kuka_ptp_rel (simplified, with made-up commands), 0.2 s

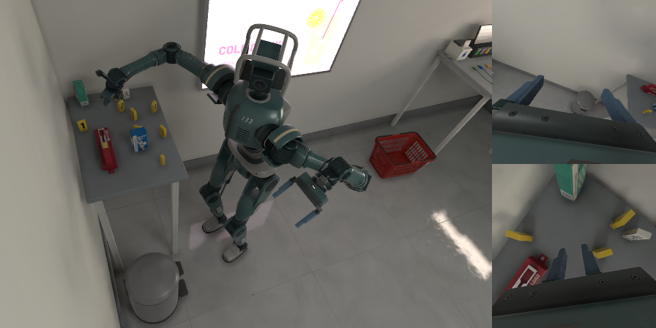R joints 70 80 -73 91 -117 81 67, 457 -567 109, 18 -37 -91, -81 -58 8, 29. L joints 100 127 -50 126 -65 74 4, 269 464 411, 84 -6 -54, -5 -100 3, 110. Torso joints 477. Base. Camera 826 733 1298, -48 -42 -77, -79 59 17

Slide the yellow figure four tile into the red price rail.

R: PTP_REL {A1 -0.40, A2 -1.28, A3 0.33, A4 -4.27, A5 -2.09, A6 4.83, A7 10.56}
